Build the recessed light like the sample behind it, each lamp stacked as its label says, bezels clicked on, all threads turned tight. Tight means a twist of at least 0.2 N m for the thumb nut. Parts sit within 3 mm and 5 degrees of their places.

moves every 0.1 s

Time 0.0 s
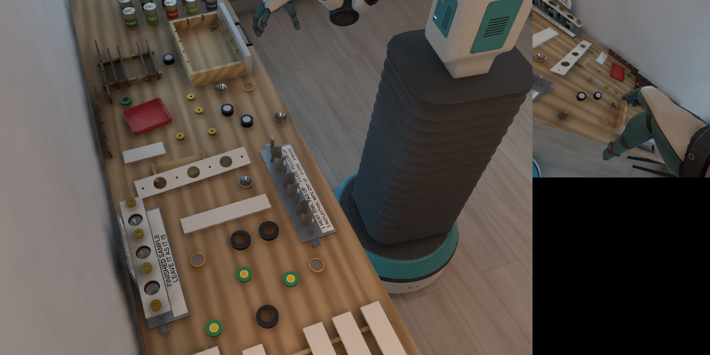C553 R510723555500600500403500477096t515488623i521606624m504606625r487607622l472604602e565735601

R501498499
R501495499
R502488499e501489502
R502480499e503481502
R501475499e505475502
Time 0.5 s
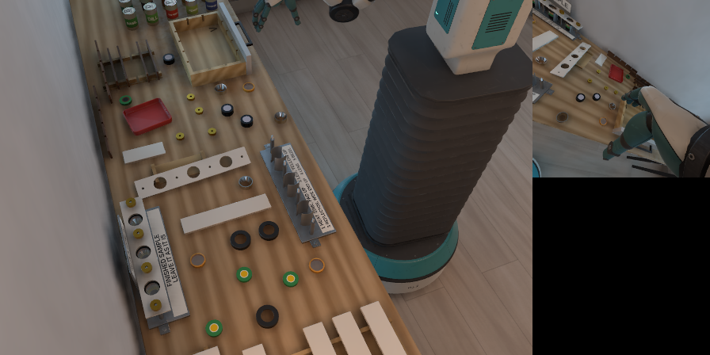C553 R510719555500600500403500477096t515488623i521606624m504606625r487607622l472604602e564731600

R501480499e505480502
R501489499e504488503
hold
R501500499
hold
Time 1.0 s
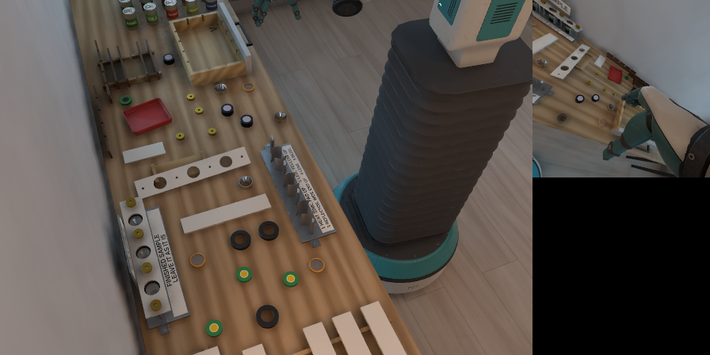C553 R510714556500600500403500477096t515488623i521606624m504606625r487607622l472604602e566726600

hold
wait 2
Rr500498500
Ri501500500m501500500r500475500l501490505
Ri502500500m502500500r501445484l504460505
Rr502440459l507438484
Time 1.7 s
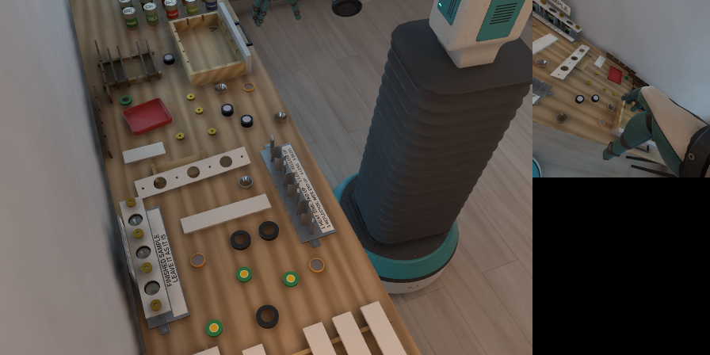C553 R510714555500600500403500477096t515488623i522605624m505606625r488579621l473590608e566726600

Ri502500500r503461446l506448457
Rr502487461l503475456
Rl500497472
Rr500500496l500500493
Rl501500498 B500499501
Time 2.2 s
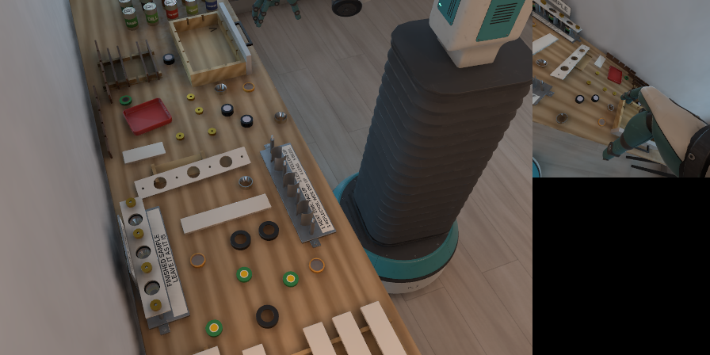C553 R510714555500600500403500477096t515488623i524605624m506606625r490540567l478539562e566726600

Rl501500498 B503494505
B507484512
B513473520
B518463528
B523455535
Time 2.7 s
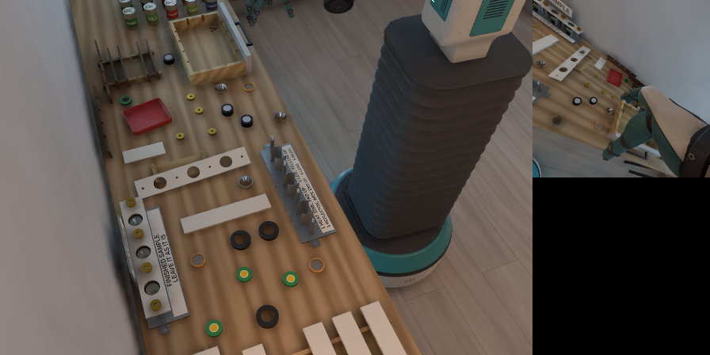C553 R503714557500600500404500472096t515488623i524605624m506606625r490540567l479539560e556725606

B526447541
B529443544
B531439547
B531439547
B530440547
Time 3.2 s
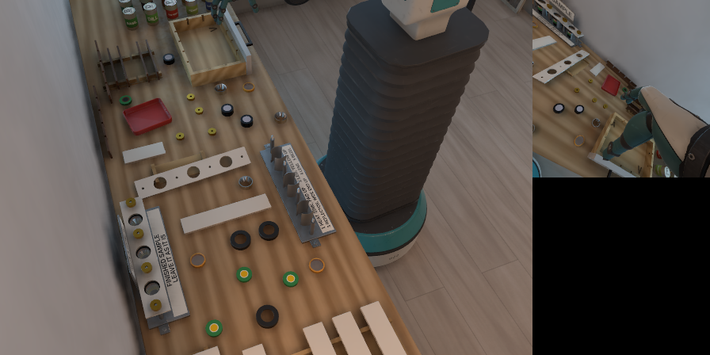C553 R478714561500600500410500457096t515488623i524605624m506606625r490540567l479539560e523726616

B530442546
B527447541
B523453536
B518461530
B514471523
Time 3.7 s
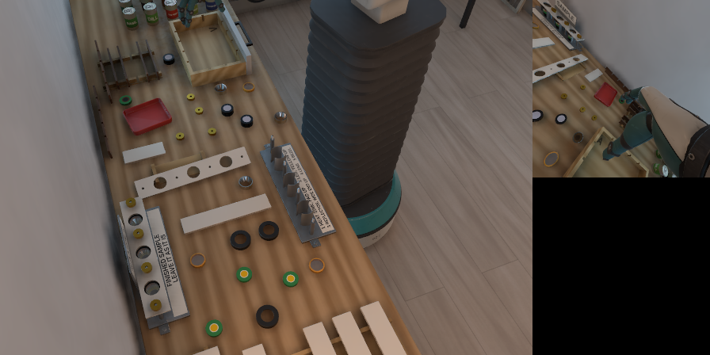C553 R456714560501600500417500445096t515488623i524605624m506606625r490540567l479539560e493726620

B509481514
B504492506
hold
hold
hold
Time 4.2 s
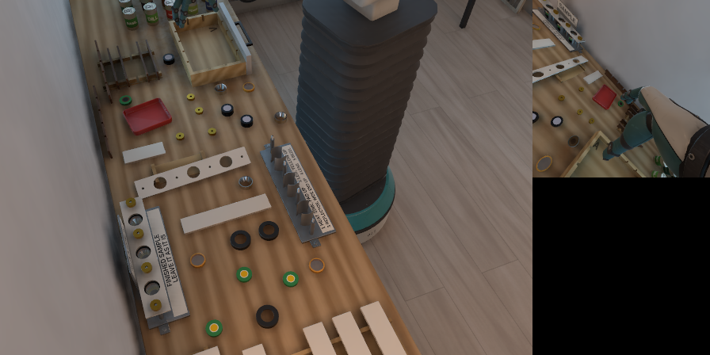C553 R453714559500600500418500443096t515488623i524605624m506606625r490540567l479539560e487726620

hold
hold
hold
hold
hold
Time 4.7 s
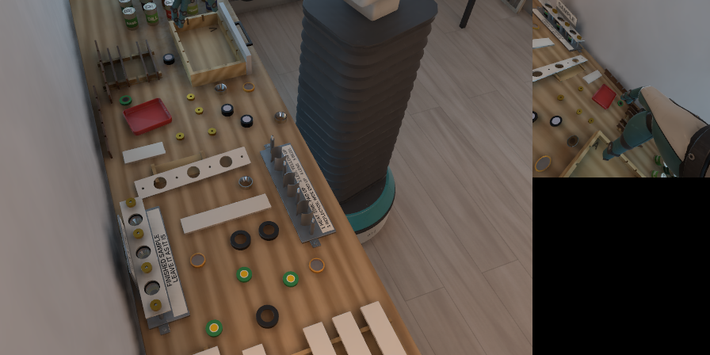C553 R452714559500600500418500443096t515488623i524605624m506606625r490540567l479539560e487726622

R502498499
R502498499
R502499499499500499500
R504500497497500499500
R505500494495500498500
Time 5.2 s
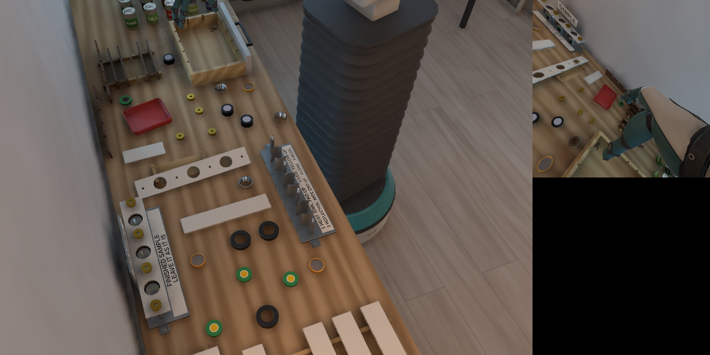C553 R453714559501600498418500443096t515488623i524605624m506606625r490540567l479539560e487726622

R507500492493501497500
R509499490491501496500
R511499489489501495500
R513499487487500493500
R516498486486501491500
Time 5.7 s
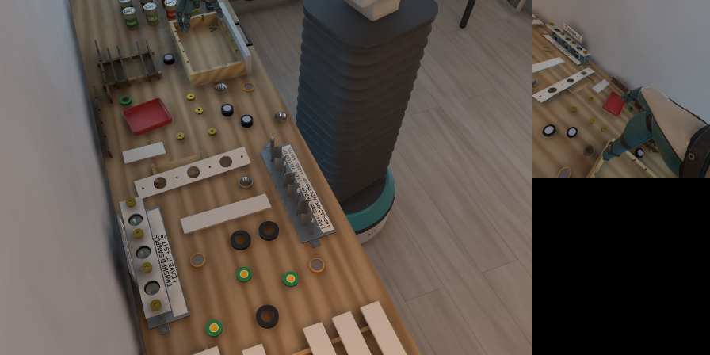C553 R457715553509598482417497444096t515488623i524605624m506606625r490540567l479539560e489727625

R518497485484502488500
R520495485482502486500
R522492485481502484500
R524489485480503481500
R525486486478503477500
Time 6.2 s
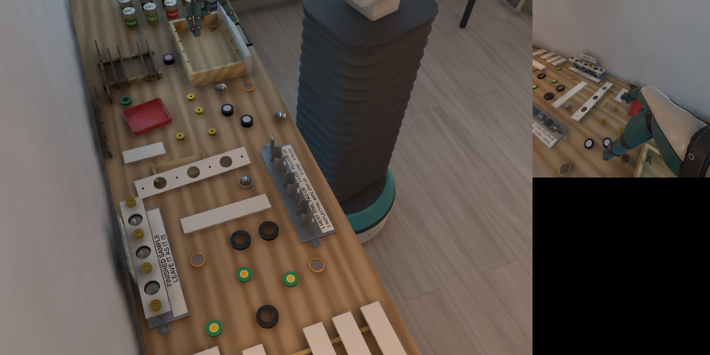C553 R467712545530583454415502447096t515488623i524605624m506606625r490540567l479539560e492730630

R526483488478504473500
R526478491477504470500
R524474493478504467500
R520470497478505463500
R516467501478505458500
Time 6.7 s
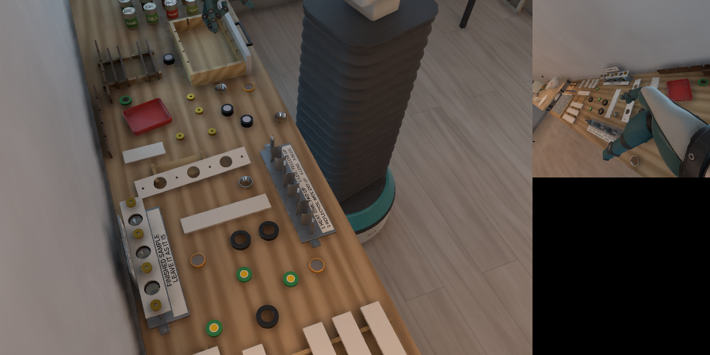C553 R480699540558535426419527449096t515488623i524605624m506606625r490540567l479539560e497732639

R511465505478505455500
R503463509479505451500
R495462512480505448500
R486464516481504445500
R478469519481504443500
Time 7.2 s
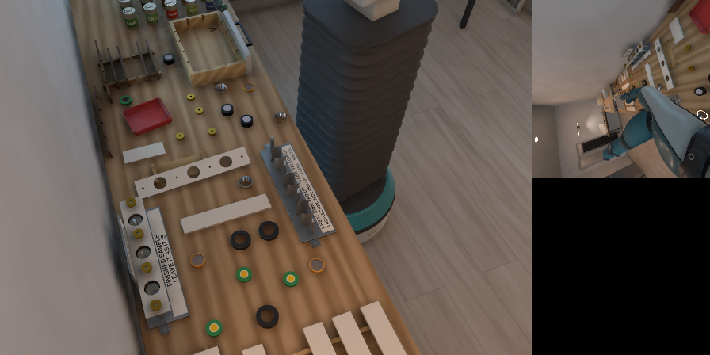C553 R479678545548459422454564438096t515488623i524605624m506606625r490540567l479539560e502732649

R469474522482503439500
R462482524482502438500
R456491526482502437500
R451500527482502436500
R449510527482502436500
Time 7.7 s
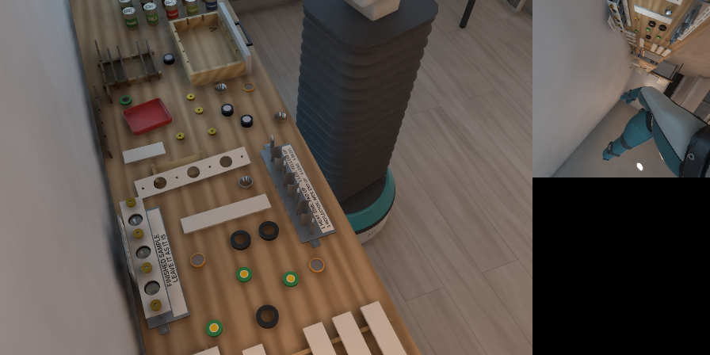C553 R457670559474424441521555419096t515488623i524605624m506606625r490540567l479539560e508731660

R449519527481503436500
R450529527480504435500
R454537526480505437500
R458544526480506438500
R462550526479509439500
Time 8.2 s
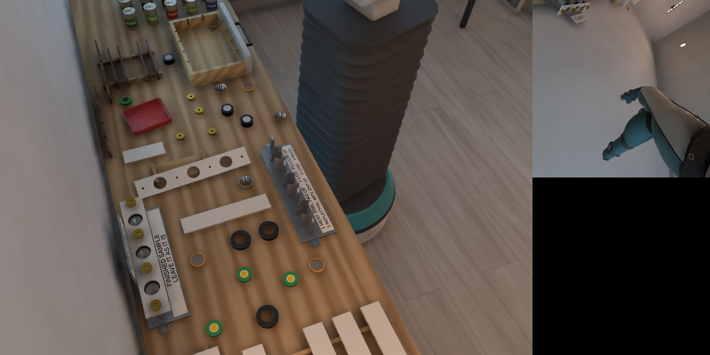C553 R430688574410478464540484410096t515488623i524605624m506606625r490540567l479539560e512727668

R468552524480511444500
R473554523482513447500
R479552522485515452500
R485548520488516457500
R490544519491516462500
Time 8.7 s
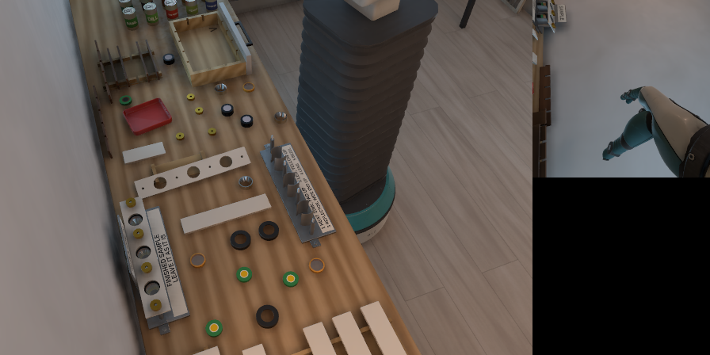C553 R417717587416551480485444418096t515488623i524605624m506606625r490540567l479539560e513725672

R494541517494515466500
R497538517496514468500
R501534515498512471500
R504529513499511474500
R506526511500510477500
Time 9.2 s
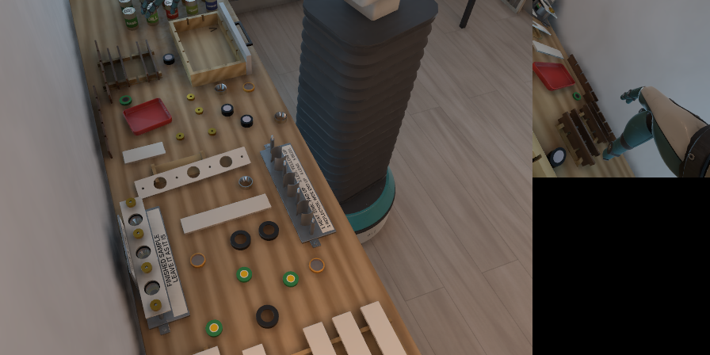C553 R417738596451587490441459431096t515488623i524605624m506606625r490540567l479539560e511723671

R508522510501509479500
R510520509502507480500
R510516507502506483500
R510514506502505484500
R511512505502504486500
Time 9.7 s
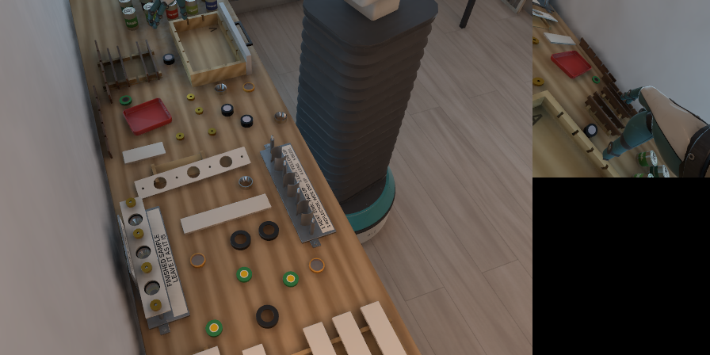C553 R423748601481598497423483439096t515488623i524605624m506606625r490540567l479539560e509723670

R510509504502503488500
R509506503501503490500
R508505502501502492500
R507503502501502493500
R505502501501501495500
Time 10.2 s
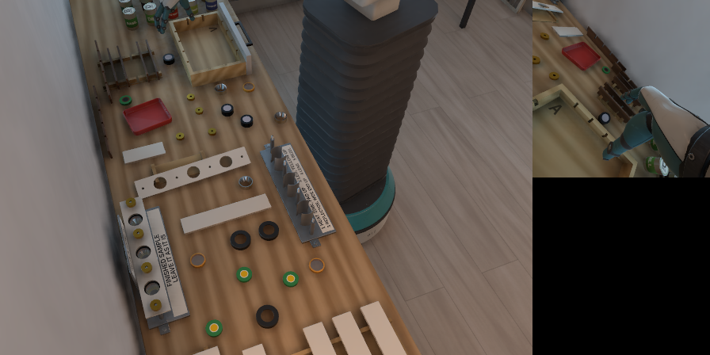C553 R427753603498600499418498442096t515488623i524605624m506606625r490540567l479539560e507722669

R503500500
hold
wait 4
R501498498
R501497498
hold
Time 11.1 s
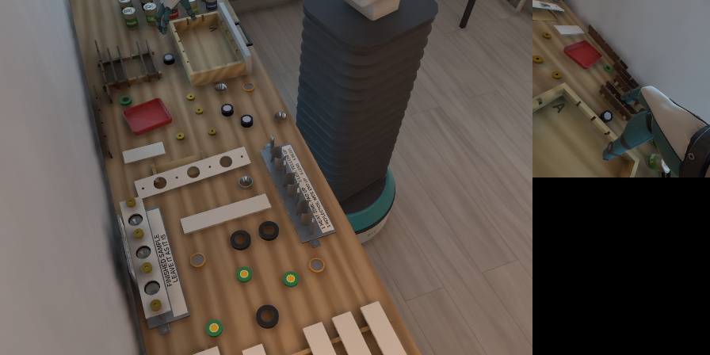C553 R428753603500600500418500442096t515488623i524605624m506606625r490540567l479539560e507723669

R501498499
hold
hold
R500499498500498500500t500510501i500486501m500489500
R498500498501494500500t500512501i500485501m500488500
R496501498501489501500t500513501i500487500m500488500
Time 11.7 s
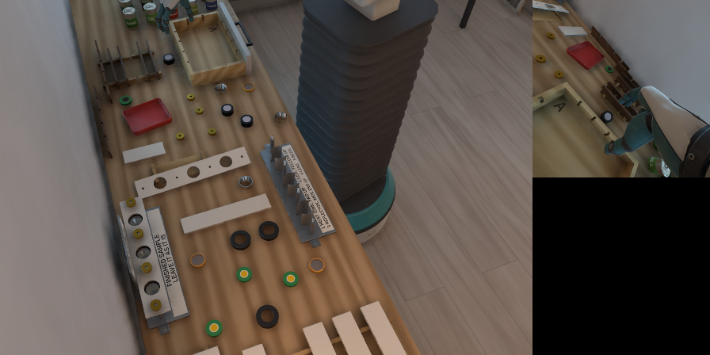C553 R428753603500600500421500438081t515498624i524592626m506596625r490540567l479539560e506722669

R494502497501485502500t500512500i500490500m500488500
R494503497501481502500t500511500i500495500m500489500
R493503496500480502500t500505500i500495500m500495500
R493503497500480502500i499500500
R493503497501480502500t500512499i499493499m500495499r500500498l500500499
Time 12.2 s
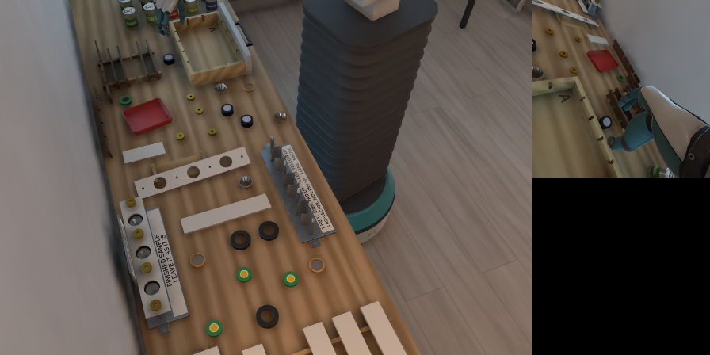C553 R424755601496600500445498417062t515508624i523585625m506586625r490540567l479539560e503721667

R493503497501479502500t500502500i500499500m500497500r500500499
R493503496501479502500t501514499i500492500m500492499r500501498
R493503497501480502500t500496500i501502500m501501500r500500501
R493504497501480502500l500500501
R493505497501479502500
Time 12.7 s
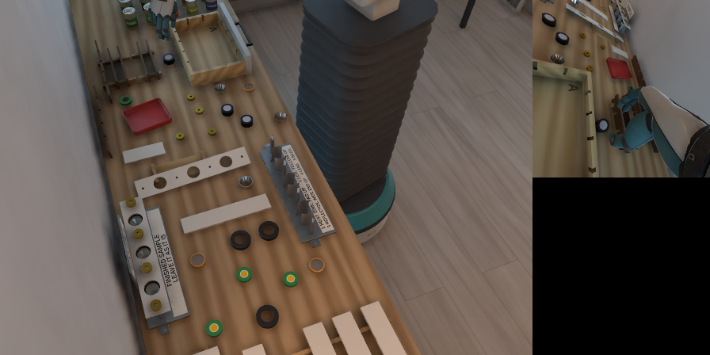C553 R420758600493600500477499403055t515512624i524582625m507583625r490540566l479539560e497722660

R494506497500479502500i500502500
R494509497501480502500
R493513498501480502500
R494520497501482502500
R495525497501484502500
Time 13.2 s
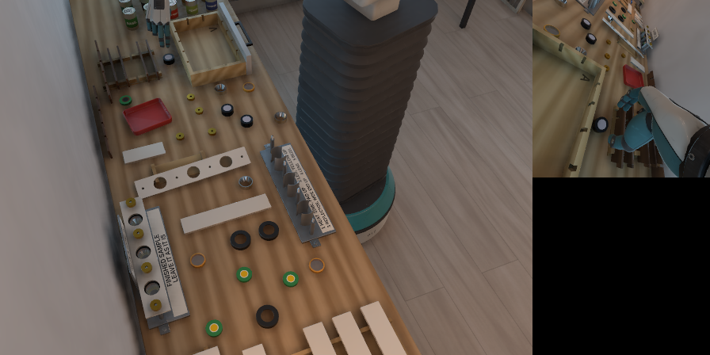C553 R416765599490600498510499401057t515511624i524583625m507583625r490540566l479539560e491724647

R498525498501489501500
R500518499
R501509500
R502504500
hold
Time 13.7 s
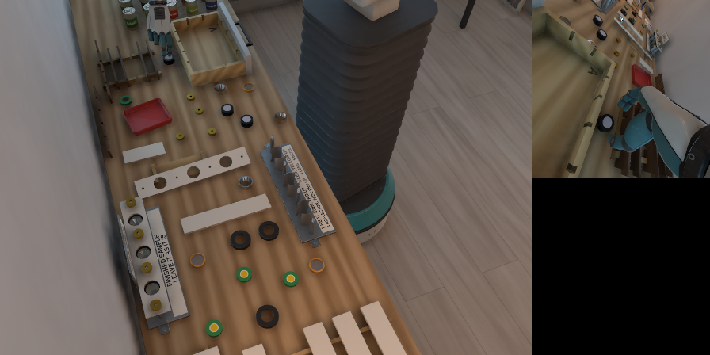C553 R415773599490599498518500402057t515511624i524583625m507583625r490540566l479539560e490725641

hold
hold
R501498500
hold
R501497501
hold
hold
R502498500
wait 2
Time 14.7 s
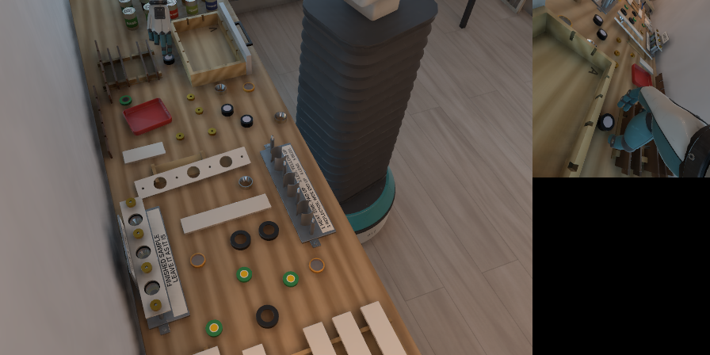C553 R415773599490599498517500402057t515511624i524583625m507583625r490540566l479539560e490725641

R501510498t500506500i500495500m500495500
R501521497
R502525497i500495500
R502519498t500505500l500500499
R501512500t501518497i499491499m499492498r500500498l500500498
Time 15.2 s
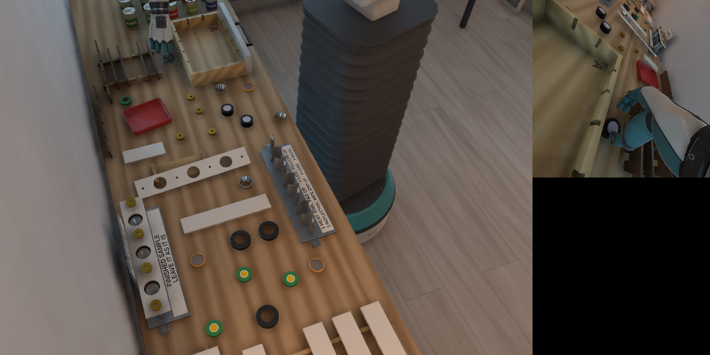C553 R415781598490599499517500401046t516517624i524578625m507578625r490540566l479539560e490726637

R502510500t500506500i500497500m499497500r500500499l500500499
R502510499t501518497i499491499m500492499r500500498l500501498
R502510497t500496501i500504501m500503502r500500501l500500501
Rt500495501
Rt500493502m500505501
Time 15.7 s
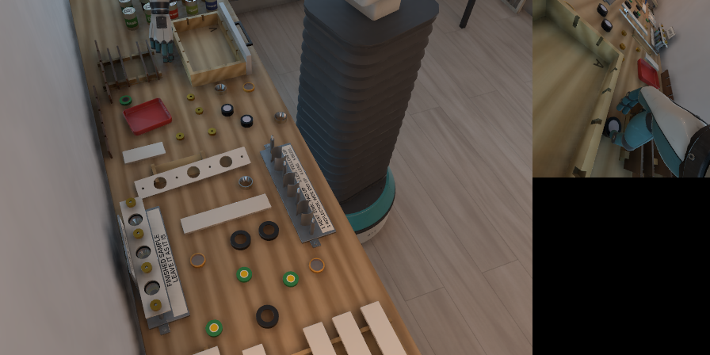C553 R415781599489599500517502401043t515518624i523576626m506576626r490540566l478539559e490726636

Rt500495501
R502506499t500491501i500505500m500505500
R502496498
R502488500t502500501
R501485503t502502501
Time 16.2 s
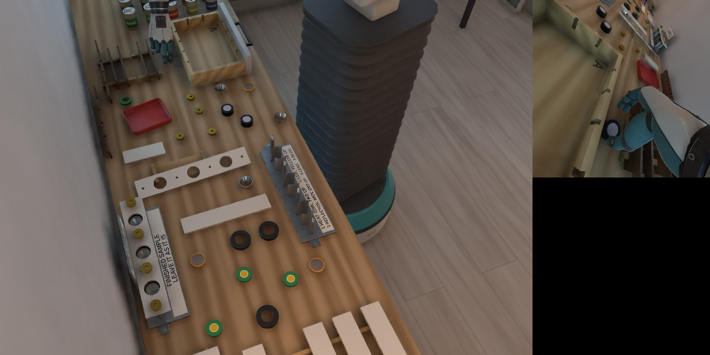C553 R415780599490599499517501402057t515508625i523581626m506581626r490540566l478539560e490727637

R499486506t501503500
R499490508t500504500
R499494507t500503499
hold
R501499501
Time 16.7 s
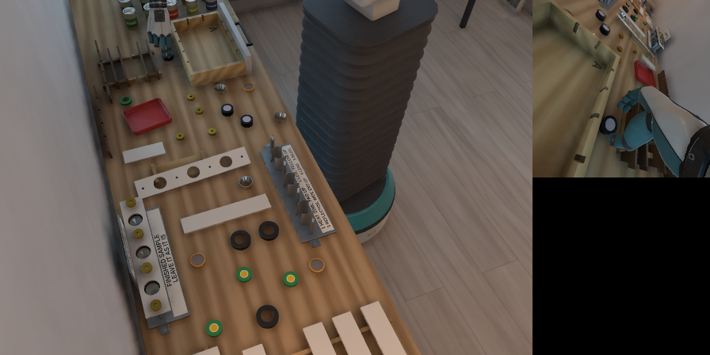C553 R414777602490599498517500402053t515512624i523581626m506581626r490540566l478539560e490725640

hold
hold
hold
R501501503t500504500i500496500m500496500
R500504506t500513499i500494500m500493499r500501499l501500499
R500509505t500504500i500497500m500497500r500501500l501500500
